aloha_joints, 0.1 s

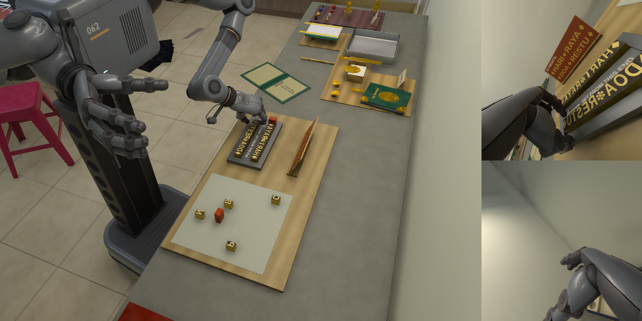R joints -38 95 63 140 -143 59 -21, 514 -279 522, 89 43 -12, 44 -90 4, 96, tips 17 -13 122, 29 106 123, 6 107 125, -18 107 121. L joints 29 62 -88 130 -3 -106 105, 373 248 46, -4 42 -91, -90 -40 -14, 22, tips 17 -19 123, 26 -70 125, 6 -44 74, -13 -40 66. Torso joints 712. Camera 864 -556 849, -39 56 -73, 85 53 -5
[0.504, 1.086, -1.529, 2.273, -0.055, -1.856, 1.831, 0.23, 0.017, -0.019, 0.123, 0.026, -0.070, 0.125, 0.006, -0.044, 0.074, -0.013, -0.040, 0.066, -0.671, 1.658, 1.101, 2.439, -2.498, 1.036, -0.368, 1.00, 0.017, -0.013, 0.122, 0.029, 0.106, 0.123, 0.006, 0.107, 0.125, -0.018, 0.107, 0.121, 0.712]

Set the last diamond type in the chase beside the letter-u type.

[0.508, 1.108, -1.518, 2.315, -0.057, -1.872, 1.811, 0.24, 0.018, -0.019, 0.124, 0.026, -0.070, 0.125, 0.006, -0.044, 0.075, -0.013, -0.040, 0.066, -0.671, 1.657, 1.102, 2.439, -2.497, 1.036, -0.369, 1.00, 0.017, -0.013, 0.122, 0.029, 0.106, 0.124, 0.006, 0.107, 0.125, -0.018, 0.107, 0.121, 0.712]
